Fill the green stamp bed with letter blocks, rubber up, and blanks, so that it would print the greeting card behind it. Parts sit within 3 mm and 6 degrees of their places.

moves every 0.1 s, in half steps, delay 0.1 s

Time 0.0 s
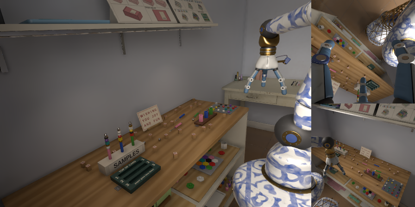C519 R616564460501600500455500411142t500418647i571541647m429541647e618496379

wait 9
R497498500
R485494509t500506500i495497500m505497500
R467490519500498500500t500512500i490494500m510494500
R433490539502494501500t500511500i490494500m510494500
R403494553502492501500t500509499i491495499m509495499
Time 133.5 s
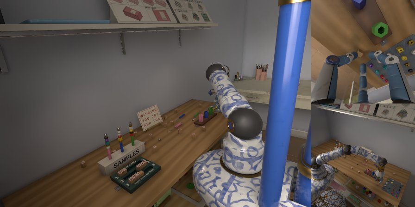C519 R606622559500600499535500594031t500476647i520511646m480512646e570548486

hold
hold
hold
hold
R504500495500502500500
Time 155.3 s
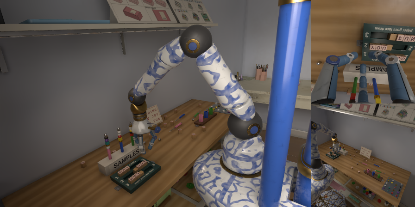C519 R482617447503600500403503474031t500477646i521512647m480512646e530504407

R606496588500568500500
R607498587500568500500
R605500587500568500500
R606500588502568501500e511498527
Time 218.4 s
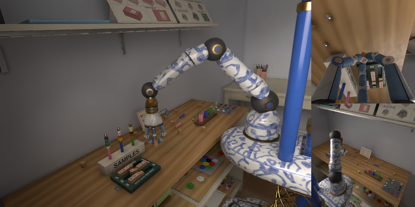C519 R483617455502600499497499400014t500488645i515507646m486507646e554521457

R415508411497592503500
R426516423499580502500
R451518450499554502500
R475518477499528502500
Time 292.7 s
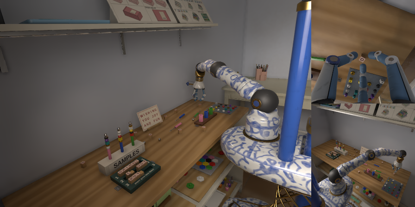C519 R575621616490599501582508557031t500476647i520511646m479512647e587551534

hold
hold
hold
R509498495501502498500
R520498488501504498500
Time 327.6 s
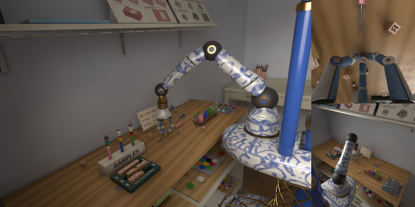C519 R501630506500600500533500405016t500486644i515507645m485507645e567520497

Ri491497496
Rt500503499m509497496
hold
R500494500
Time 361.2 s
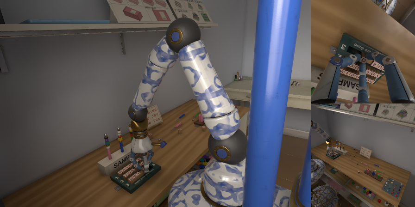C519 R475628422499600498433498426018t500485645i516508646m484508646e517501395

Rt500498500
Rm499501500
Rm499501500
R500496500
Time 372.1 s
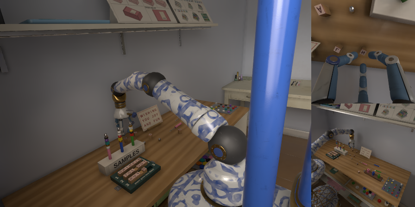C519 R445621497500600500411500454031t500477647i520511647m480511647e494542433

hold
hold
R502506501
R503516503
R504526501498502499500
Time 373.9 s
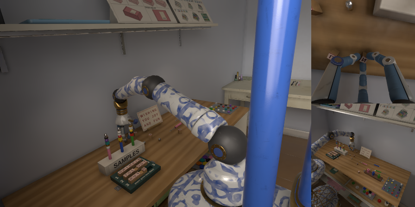C519 R445630497500600500411500455016t500486647i515508648m485507648e493545435

Rt500505496i489495493m511495493
Ri490496494m510496494
Ri490497495
hold
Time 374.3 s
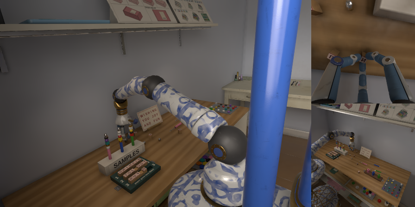C519 R446630497500600500411500455015t500486645i515507646m486506646e493545435

Rt500504498
hold
R500496500
R500488500
R501466498
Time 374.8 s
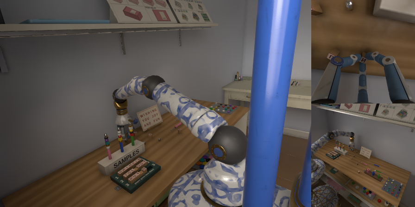C519 R445630497500600500411500455015t500486645i515507646m486507646e493545435

R503440497500498500500
R505414491500494500500
R507392485500492500500
R514382473500490500500
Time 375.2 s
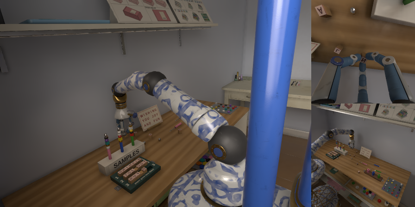C519 R446616496500600500412500453015t500486645i515507646m486507646e496537432

R520382459500490500500
R528388443500490500500e531416445
R536398429498490499500e538412433
R542412416497488500500
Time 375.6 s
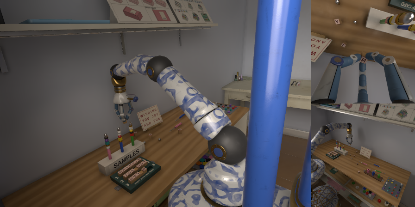C519 R451592486500600501416500446015t500486645i515507646m486507646e503520420

R548430405497488500500
R551450395498490499500
R555470387498490499500
R556494386498490499500
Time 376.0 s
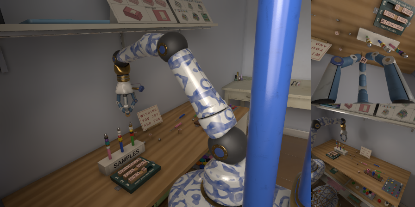C519 R460579466499600500420499440015t500486645i515507646m486507646e516503403

R558516387497490500500
R555540393497488500500
R549562401498488499500i490498496m510497496
R542582413498490499500
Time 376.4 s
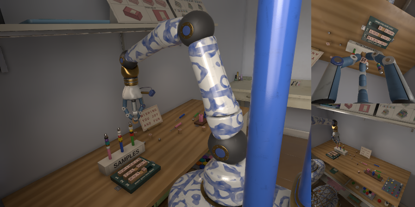C519 R472584444498600500425499434015t500486645i515507646m486507646e530496388

R535598428498490499500
R528610446497490500500
R519618464497490500500
R512610479498490499500
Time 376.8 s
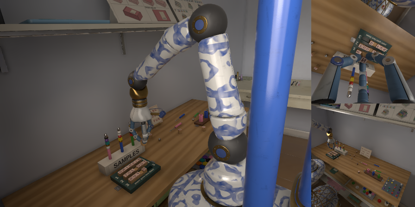C519 R478605430498600499430498428015t500486645i515508646m485507646e529496388

R507594488
R502566494500496500500
R501538498
R500518500
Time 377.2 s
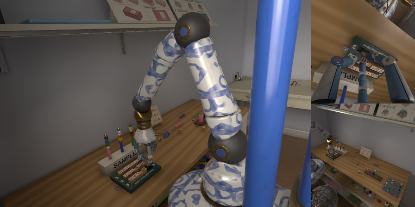C519 R479623427499600498434498425015t500486645i515508646m485507646e521499394

hold
hold
Rm511497495
hold
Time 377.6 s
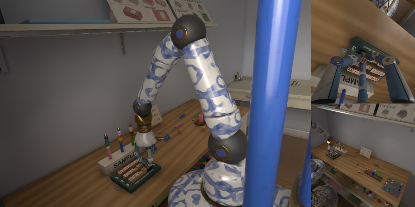C519 R479624427499600498434498425015t500486645i515508646m485507646e521499395

hold
Ri490497495
hold
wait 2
R500502497499500502500
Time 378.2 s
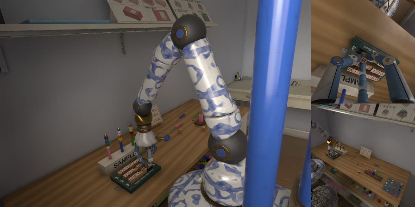C519 R479624427499600498434498425015t500486645i515508646m485507646e521499395

R498504496499498502500
R497506495499496502500
R497508495
R498508496499500502500m511498495
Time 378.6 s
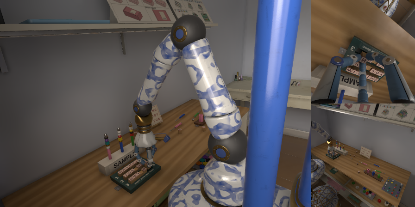C519 R479625426498600498435497424015t500487645i515508646m485507646e520499395

R498508499499500502500
R500510500
R498510499
R498508499
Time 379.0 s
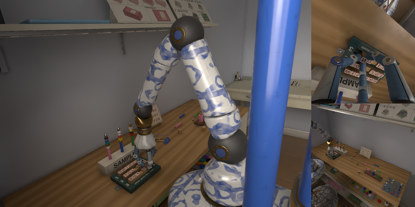C519 R478627426497600497435496424015t500487645i515508646m486507646e519500397

hold
hold
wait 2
R500500500t500502499i495498498m505498498
Rt500501500i499500500m501500500
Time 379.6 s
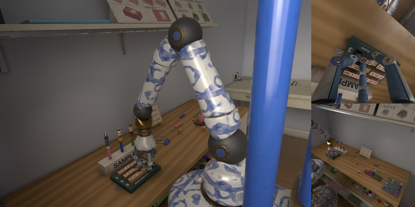C519 R478628426497600497435496424015t500487645i515508646m486507646e519500397

Rt500499500i501501500m499501500
Rt500498500i501501500m499501500
Rt500497500i502501500m498501500
Rm498501500
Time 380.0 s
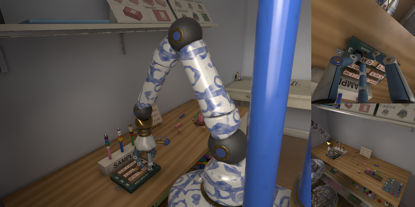C519 R478628426497600497435496424019t500485645i517509646m484508646e519500397

hold
Rm498501500
R500496500i499500500
R500492500m498501500
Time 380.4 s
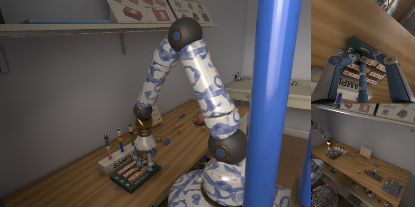C519 R478628426497600497435496424021t500483645i518509646m483509646e519500397

R500484500t500499500
R500478500t500497501i501501500m499501500
R502476501t500494501i503502500m498502500
R502478504
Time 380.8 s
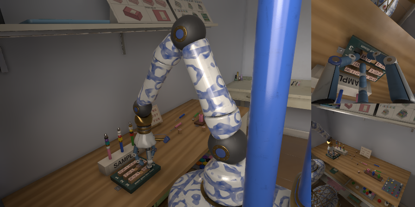C519 R478624426497600497435496424025t500481646i518510646m481510646e522499394

R508478522500496500500t500496501m498502501
R519474553501490498500
R525476584501488498500
R524484607501484498500
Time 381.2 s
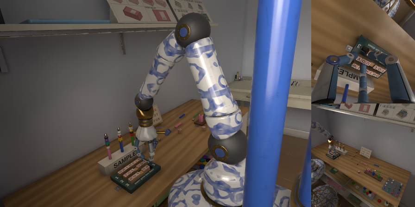C519 R482619436497600497439496421031t500477647i520511646m479512647e524499396

R518492618501482498500
R510496621503482500500
R505500622503484500500
R499502622504484498500
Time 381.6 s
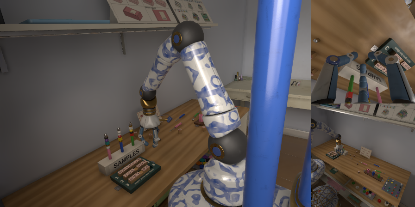C519 R485618460498600497450497414031t500477647i520511646m479512647e521504409

R493502623504482498500e473546568
R488504624504482498500e472552570
R483508620503482500500e475560572
R480510617504484501500
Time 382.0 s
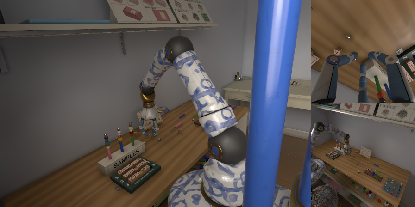C519 R483618486500600498461498408031t500477647i520511646m479512647e516515424

R479512599504486501500
R482512567504490501500
R488510537503494500500
hold
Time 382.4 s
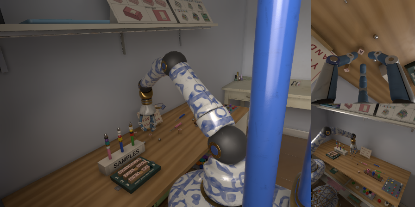C519 R480621501500600499468499405031t500477647i520511646m479512647e513526435

R497500503
hold
hold
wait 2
R500508500
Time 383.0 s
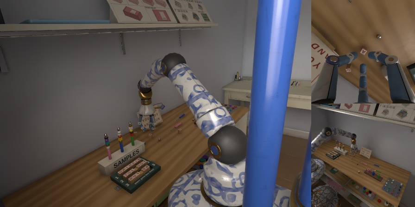C519 R480621502500600500469500405031t500477647i520511646m479512647e513526435

R502516501
R505524504500502500500
R507530503
R504530501
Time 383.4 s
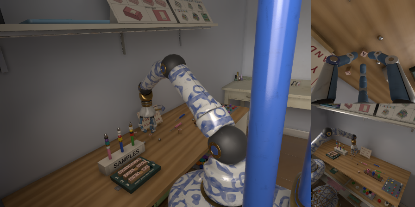C519 R481626502500600500468500405031t500477647i520511646m479512647e513528436

R502526501502500501500
R500520500
R500514500
R500506500
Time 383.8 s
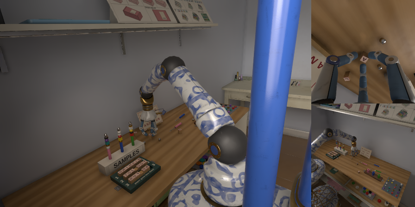C519 R481630502500600500468500405031t500477647i520511646m479512647e512529437

hold
Rt500503500i498499500m503498500
Rt500508500i493496500m508496500
Rt500512500i490495500m511494500
Rt500502499i497499499m504498498
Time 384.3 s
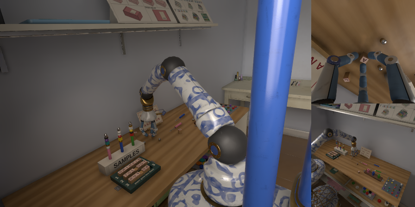C519 R481630502500600500468500405022t500482647i517509647m483510647e512529437

Rt500503498i494497497m506496496
Rt500504496i491495494m510495493
Rt500506497i490495495m511495495
Ri490496495m510496495
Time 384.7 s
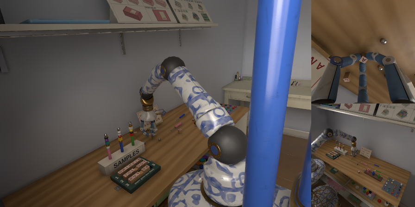C519 R481630502500600500468500405015t500486645i515507646m486506645e512529437

hold
hold
R500492500
R500480497
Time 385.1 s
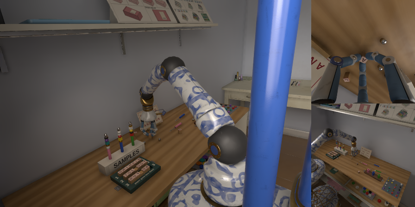C519 R481630502500600500468500405015t500486645i515507646m486506645e512529437

R500462487500504500500
R499450469498506499500i490497495
R501450434498510499500
R504458403498514499500
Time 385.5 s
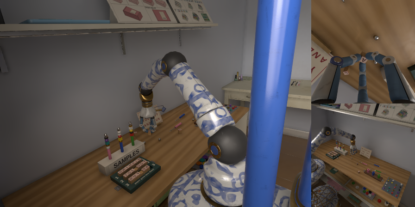C519 R481621496500600500464500407015t500486645i515507645m486506645e514521431

R504470383497518500500
R505482376496518499500
R505492373494518498500i490498496
R503494372494520498500
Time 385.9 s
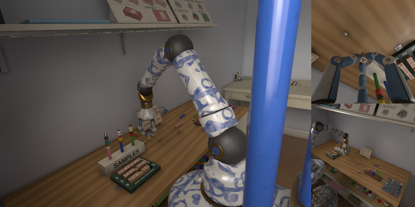C519 R481617471500600499452499412015t500486645i515507645m486506645e517508414

R503498372496520499500
R505502373496518499500m510497495
R505506373496518499500
R503512382496518499500
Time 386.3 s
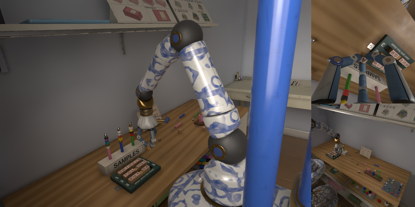C519 R482617444500600497441498419015t500486645i515507645m486506645e522500400

R502524409496514499500
R501534442496508499500
R501532473
R500522490
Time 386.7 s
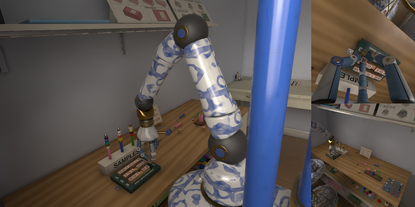C519 R482623431501600496436497424015t500486645i515507645m486506645e522499396

Rm511497495
R499504502
hold
R500500500500502500500
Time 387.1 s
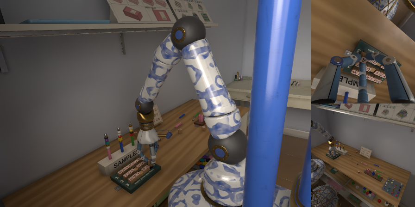C519 R482624430501600495436497424015t500486645i515507645m486507645e521500397

hold
R500498500500500500500
hold
R500500500
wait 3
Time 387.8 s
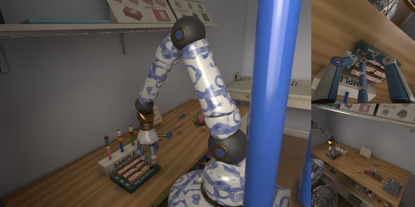C519 R482624430501600495435497424015t500486645i515507645m486507645e521500397

R500502500
R498504499
R498504496
R497506495500498503500m511497495
R497506495
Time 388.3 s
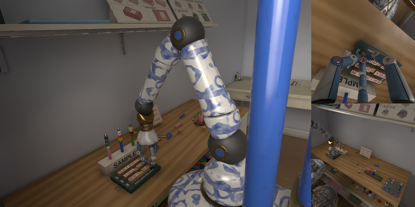C519 R482625430500600495436496423015t500486645i515507645m486507645e520500397

R497508497
R498508499
R500508500
R500508500t500503499
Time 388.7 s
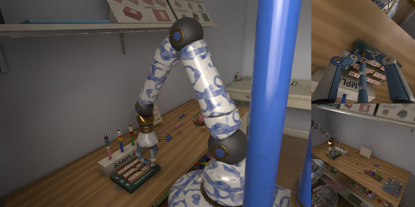C519 R481627429499600495436496423015t500487645i515507645m486507645e520500398

R500506500
hold
hold
R500500500
hold
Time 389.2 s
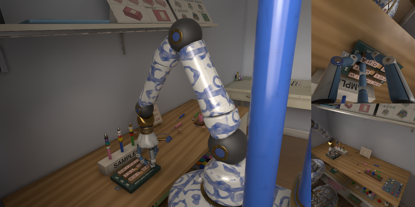C519 R481628429499600495436496423015t500486645i515507645m486507645e519501399

hold
Rt500502499i495499498m506499498
Rt500499500i499500500m501500500
Ri501500500m499500500
Rt500498500i501501500m499501500
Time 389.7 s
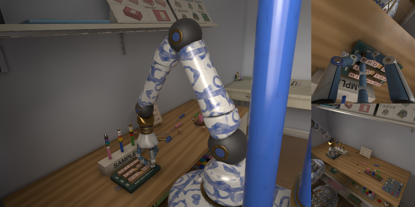C519 R481628429499600495436496423017t500485645i516508646m485507646e519501399

Rt500498500i502501500m498501500
Rt500498500
Rm498501500
hold
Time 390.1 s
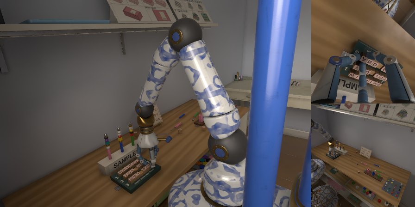C519 R481628429499600495436496423021t500483645i518509646m484508646e519501399

R500496500i499500500
R500492500m499501500
R500484500t500499500m499501500
R500478500t500497501i501501500m499502500
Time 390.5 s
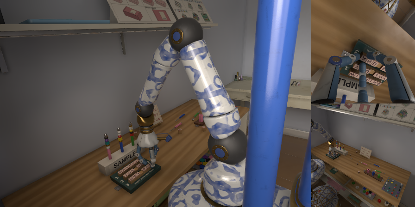C519 R481626429499600495436496423021t500483645i517509646m482509646e520500398

R500478500t500492501i505504500m495504500
R500484500t500487501i510507500m490507501
R500488500t500483501i514509501m486509501
R500488500t500481501i516510501m484510501
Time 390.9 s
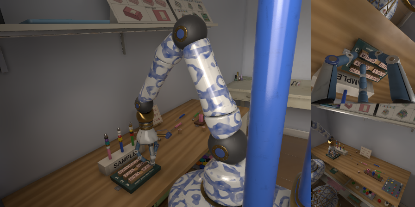C519 R481622429499600495436496423043t500470646i525514646m474515646e522499396

R500482500t500481500i517510500m484510500
R498470499
R500458497
R500454497501500498500
